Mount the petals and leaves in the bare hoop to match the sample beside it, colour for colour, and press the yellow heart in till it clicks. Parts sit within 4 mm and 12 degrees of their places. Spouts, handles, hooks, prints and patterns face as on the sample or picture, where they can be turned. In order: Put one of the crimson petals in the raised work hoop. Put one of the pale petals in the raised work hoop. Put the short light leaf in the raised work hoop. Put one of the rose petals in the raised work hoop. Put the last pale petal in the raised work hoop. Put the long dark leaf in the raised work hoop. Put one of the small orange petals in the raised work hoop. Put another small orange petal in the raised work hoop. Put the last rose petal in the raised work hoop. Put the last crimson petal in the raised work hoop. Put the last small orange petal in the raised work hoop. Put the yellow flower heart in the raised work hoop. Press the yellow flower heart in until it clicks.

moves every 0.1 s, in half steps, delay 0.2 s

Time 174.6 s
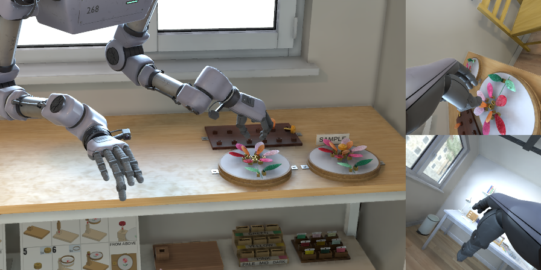C525 R463676560534571438530430436096t515488623i526605624m505606625r484606622l460602603e370657652 L541704697514591539401509513027t515474624i522433625m505432625r489460566l473462559e445656731

L490496510502452498500
L495498507502468500500
L497500505502482500500
hold
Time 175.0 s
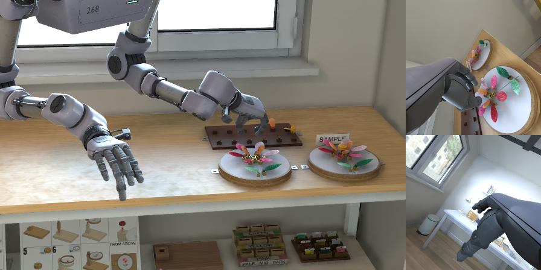C525 R463676560534571438530430436096t515488623i526605624m505606625r484606622l460602603e370657651 L538704699500591542404511476027t515474624i522433625m505432625r489460566l473462559e447659720

hold
hold
hold
B501504504
B503515515
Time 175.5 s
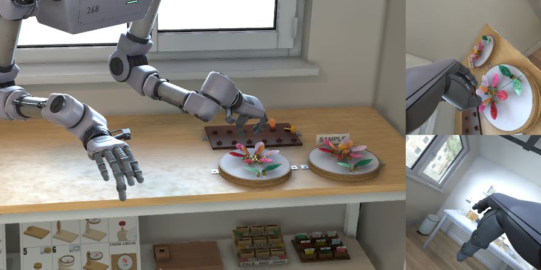C525 R463676560534571439531430435096t515488623i526605624m505606625r484606622l460602603e370657651 L537704700498590542405511471027t515474624i522433625m505432625r489460566l473462559e448660719

B506530529
B508544543
B509554553
B510560559
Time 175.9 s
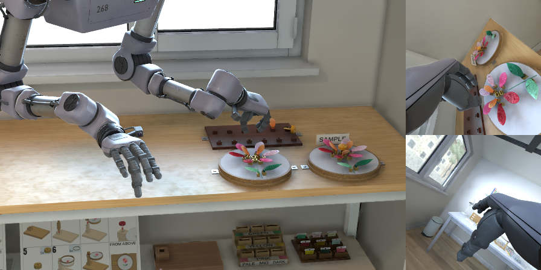C525 R476676566537571440534430437096t515488623i526605624m505606625r484606622l460602603e376657652 L542704709495590542407511466027t515474624i522433625m505432625r489460566l473462559e451660723

B510563561
B510560559
B509553553
B508543544
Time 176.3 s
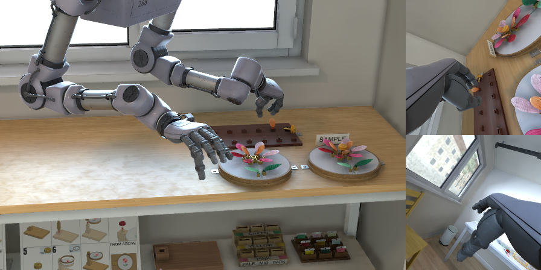C525 R513676590546571447544430444096t515488623i526605624m505606625r484606622l460602603e399657658 L555703743489591541413511451027t515474624i522433625m505432625r489460566l473462559e462660740

L498500498 B505530530
B503515515
hold
hold
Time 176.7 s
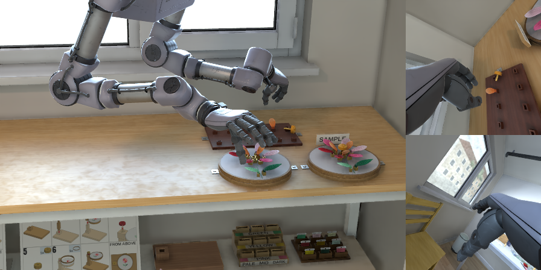C525 R535676610552571453550430449096t515488623i526605624m505606625r484606622l460602603e416657665 L560703766484591539419511442027t515474624i522433625m505432625r489460566l473462559e469660754

hold
L500500502500500500500
hold
hold
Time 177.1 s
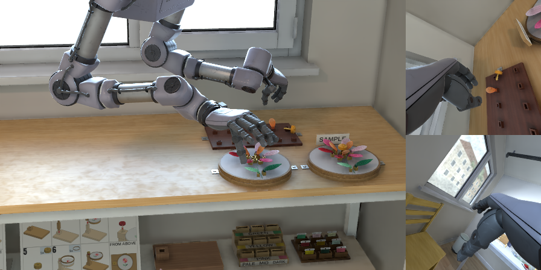C525 R535676610552571453550430449096t515488623i526605624m505606625r484606622l460602603e417657665 L559704765484590539420511442027t515474624i522433625m505432625r489460566l473462559e469660755

R500504500 L500504500
R500514500e500514500 L500514500e500514500
R500530500e500532500 L500530500e500532500
R500540500e500544500 L500540500e500544500
R500538500e500542500 L500538500e500542500
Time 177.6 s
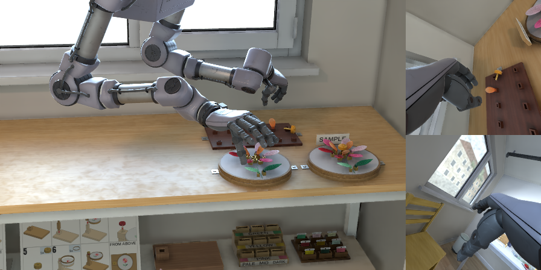C525 R535677610552571453550430449096t515488623i526605624m505606625r484606622l460602603e417658665 L559705765484591539420511442027t515474624i522433625m505432625r489460566l473462559e469661755

R500526500e500528500 L500526500e500528500
hold
R500502500 L500502500
hold
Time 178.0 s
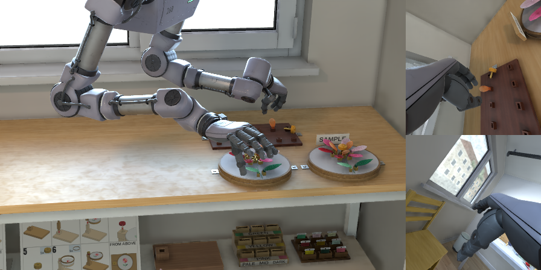C525 R535684610552571453550430449096t515488623i526605624m505606625r484606622l460602603e417666665 L559712765484591539420511442027t515474624i522433625m505432625r489460566l473462559e469669755

hold
hold
Lt500503501i500495501m500503498
Lt500514502i502484503m500515488
Lt500527501i503472501m500523470
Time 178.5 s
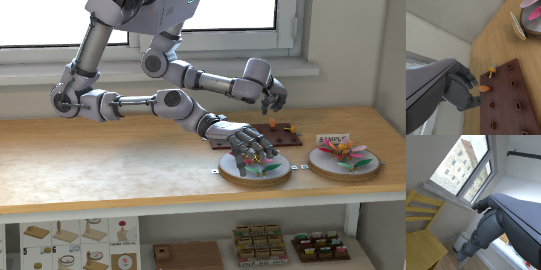C525 R535684610552571453550430449096t515488623i526605624m505606625r484606622l460602603e417666665 L559712765484591539420511442027t515474624i522432625m505432625r489460566l473462559e469669755

Lt500531498i503471498m500518459
Lt500524497i502480497m500508469
Lm500500482
Lm500500492
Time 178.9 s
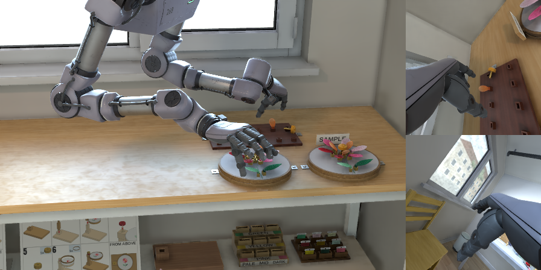C525 R535685610552571453550430449096t515488623i526605624m505606625r484606622l460602603e417666665 L559712765484591539420511442061t515504625i525400626m505456587r489460566l473462559e469669755

hold
Lt500499500i500501500
L501500504500502500500t500496501i499505500m500500499
L502502509500506500500t500493501i499507500
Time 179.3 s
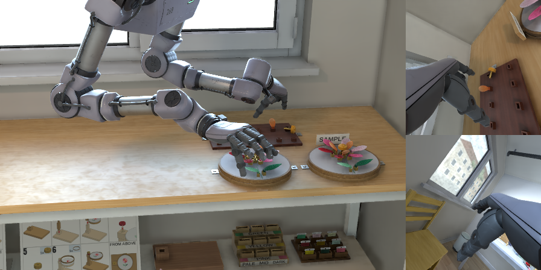C525 R535685610552571453550430449096t515488623i526605624m505606625r484606622l460602603e417666665 L559712765484591539420511442070t515512623i526397625m505456575r489460566l473462559e469669755

L504502519500512500500t500490501i499507499
L505504527500518500500t500489500
L507504534500522500500t500489500i499505499
L509506536500526500500t500490500i499507500
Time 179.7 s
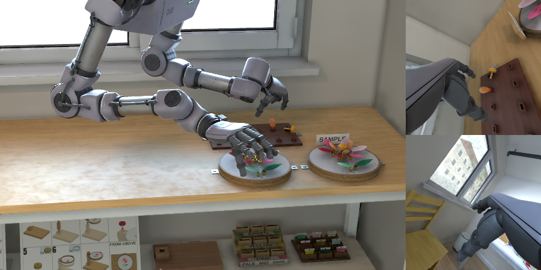C525 R535684610552571453550430449096t515488623i526605624m505606625r484606622l460602603e417666665 L560713768486591540416511446055t515503624i525408626m505456574r489460566l473462559e468669758

L511508537500526500500t500490500i499509500
L507512536500524500500t500489500i499510500
L506514530498518500500t500489500i499511500
L506518524498514500500t500491500i499511500
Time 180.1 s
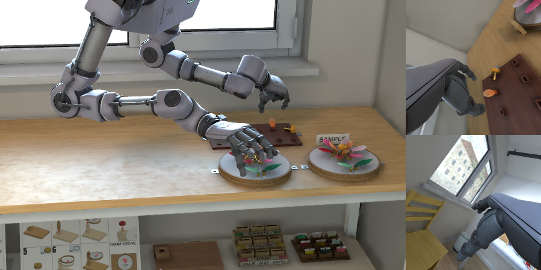C525 R535685610552571453550430449096t515488623i526605624m505606625r484606622l460602603e417666665 L562714775493590542408511462038t515490624i524417626m505456574r489460566l473462559e466666771

L503520515500510500500t500493500i499505500
L501520506t500494500i500505500
L500518502t500498500i500504500
L502516500t500501500i500502500
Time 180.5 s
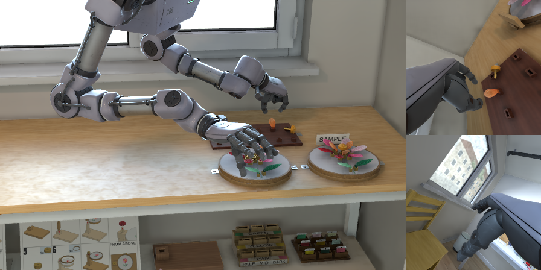C525 R535685610552571453550430449096t515488623i526605624m505606625r484606622l460602603e417666665 L563718780497591542405510471021t515479624i523428626m505456574r489460566l473462559e467662782

L500514500t500494499i499508498m500500499r500500499
L500510500t500499500i500501500m500501500r500500501
Lt500499500i500501500m500501500r500500501
L500502500i500497501m500500501
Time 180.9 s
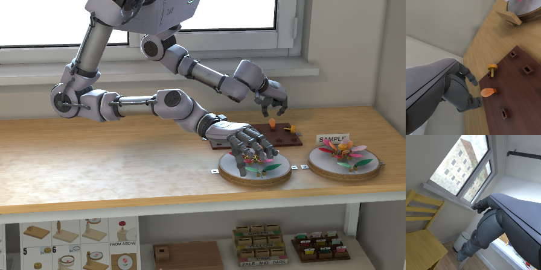C525 R535685610552571453550430449096t515488623i526605624m505606625r484606622l460602603e417666665 L563721780497591542405511471014t515475624i522435625m505456574r489460565l473462559e467663782

hold
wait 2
L500504500
L500510500
L500516500
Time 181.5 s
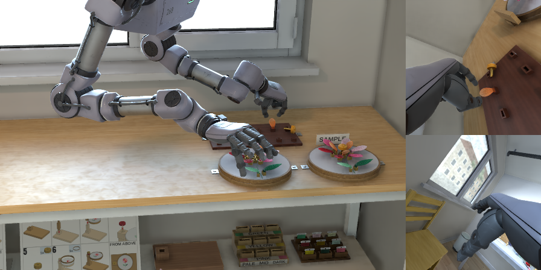C525 R535685610552571453550430449096t515488623i526605624m505606625r484606622l460602603e417666665 L563721780497591542405511471016t515475624i522432626m505457575r489460567l473462559e467663781

L500518500
L500518500500502500500
L500516500t500498500i500503500
L500512500t500495500i499506500
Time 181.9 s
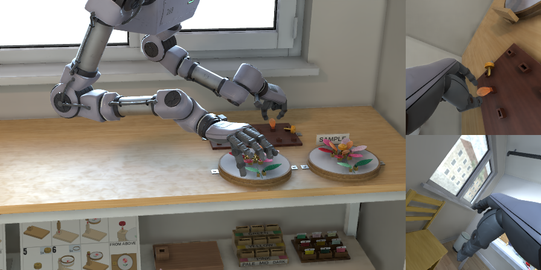C525 R535685610552571453550430449096t515488623i526605624m505606625r484606622l460602603e417666665 L563724780497591542405510471016t515475624i522432626m505457575r489460567l473462559e467663781

Li499506500
Lt500496500i499506499
L500502500t500501500i500502499
Lt501496499i500506498m500500499r500500499
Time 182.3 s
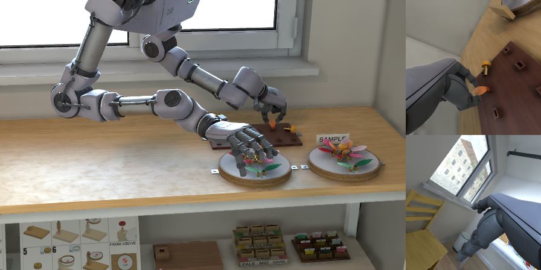C525 R535685610552571453550430449096t515488623i526605624m505606625r484606622l460602603e417666665 L563727780497591542405511472010t515472624i522437626m505457575r489460567l473462559e468663780

Lt501491497i499509497m500500497r500500497l500500498
L500500500t501488497i499511497
Lm500500497r500500497l500500497
Li499512496m500500497r500500497
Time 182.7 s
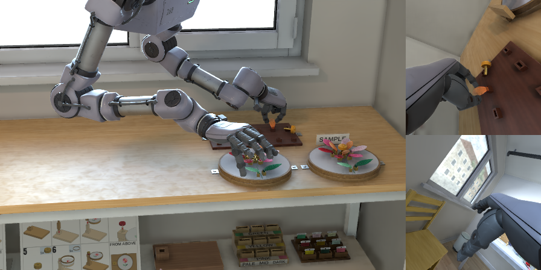C525 R535685610552571453550430449096t515488623i526605624m505606625r484606622l460602603e417666665 L563727780497591542405511472008t515471624i522439625m505456573r489460565l473462559e468663780

Lm500500497r500500497l500500498
L500498500t502489497m500500497r500500497l500500498
L500490500m500500497r500500497l500500498
L500476500m500500497l500499498
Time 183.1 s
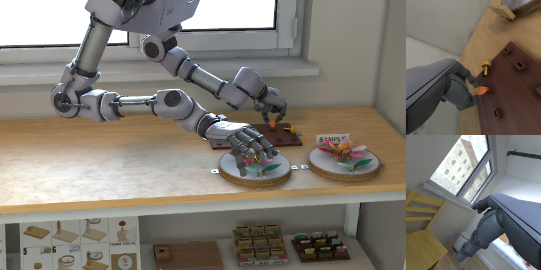C525 R535685610552571453550430449096t515488623i526605624m505606625r484606622l460602603e417666665 L563727780497591542405511472007t514470624i522439626m505456569r489460561l473462556e468663781

L500458498500502500500m500500497r500499497l500499498
L502444492502504500500
L509440475505516505500t503488497m500499498l500499498
L517448454508528512500m500499498r500498499
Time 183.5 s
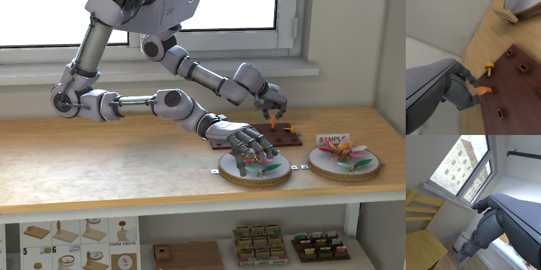C525 R535685610552571453550430449096t515488623i526605624m505606625r484606622l460602603e417666665 L563722780498591542405511472007t514470624i522440625m505456566r488460558l473461553e467663781

L527464436509542516500
L529480424511550518500
L531492418510556520500
L531498418508556522500
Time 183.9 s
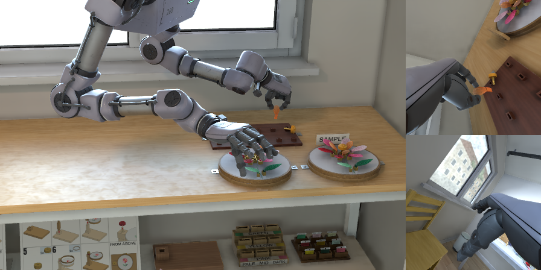C525 R535685610552571453550430449096t515488623i526605624m505606625r484606622l460602603e417666665 L567712772500588547401505490008t514470624i522439625m505455563r488457556l472460551e467665775

L530500422504558523500
L525500425502556523500
L521500427500556522500
L519500426498556522500
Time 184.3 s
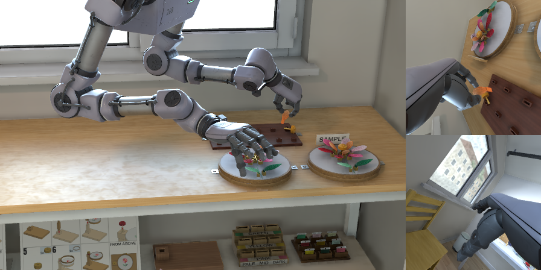C525 R535684610552571453550430449096t515488623i526605624m505606625r484606622l460602603e417666665 L573711755506586550405489529008t514470624i522439625m505455563r488457556l472460551e471669760

L518498432496556522500
L513498435492556521500
L508498440490554518500
L503500444488554518500
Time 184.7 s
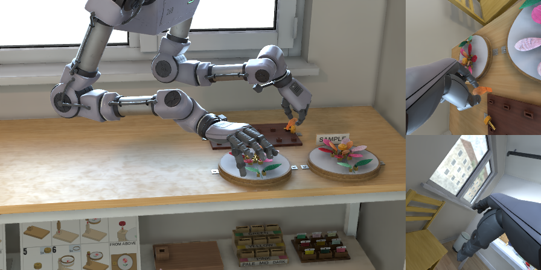C525 R535685610552571453550430449096t515488623i526605624m505606625r484606622l460602603e417666665 L577711740511588546426477563008t514470624i522439625m505455563r488457556l472460551e478672751

L498500447486552518500
L495500452485552515500
L488500457481552513500
L483500460479554512500
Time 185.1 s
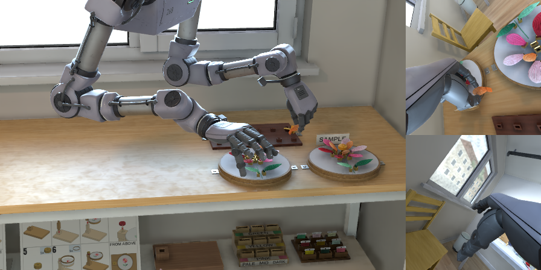C525 R535685610552571453550430449096t515488623i526605624m505606625r484606622l460602603e417666665 L578710728516593534458475587008t514470624i522439625m505455563r488457556l472460551e487674750

L478500465480552510500
L476500469478552508500
L469500471476554506500
L466502475475554503500
